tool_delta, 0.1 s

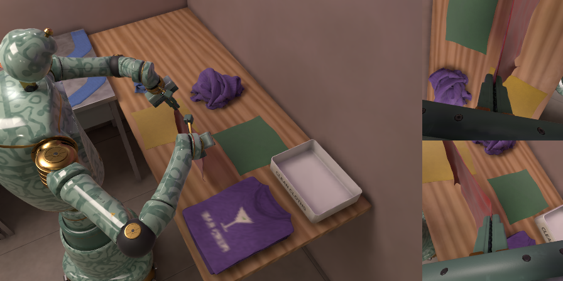R -62 905 747, 14 74 66, 91 -36 20, 2. L -167 907 940, 41 90 13, -79 43 -45, 2. Base. Camera 1984, -3 77 64, 100 3 0

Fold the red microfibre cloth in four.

R499501500500499500503 L500500500500500500503 B500500500
